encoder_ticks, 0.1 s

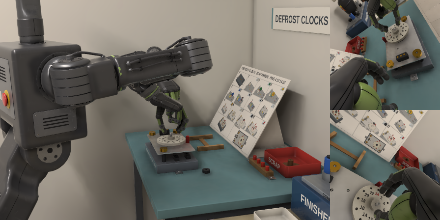R joints 96 9 -106 106 -120 97 -53, 458 -1 117, 4 -1 -100, 88 -47 4, 32, tips 15 23 124, 23 69 125, 6 70 125, -10 41 62, -22 39 56. L joints 70 31 -53 58 97 -91 -72, 567 193 130, 1 0 -100, 9 100 0, 47, tips 15 -16 124, 23 -78 126, 6 -78 125, -10 -41 66, -22 -39 60. Torso joints 439. Base. Camera -305 -1091 514, 54 80 -24, 82 -57 -3
3144,2146,847,3250,678,3154,1445,32,15,23,124,23,69,125,6,70,125,-10,41,62,-22,39,56,2849,2403,1443,2713,3152,1009,1225,47,15,-16,124,23,-78,126,6,-78,125,-10,-41,66,-22,-39,60,439,0,0,2048

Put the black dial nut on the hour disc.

3170,2223,842,3310,660,3100,1367,30,15,24,124,23,69,125,6,70,125,-10,41,65,-21,39,59,2850,2402,1442,2713,3152,1009,1226,48,15,-16,124,23,-79,126,6,-78,125,-10,-41,65,-22,-39,60,439,0,0,2048
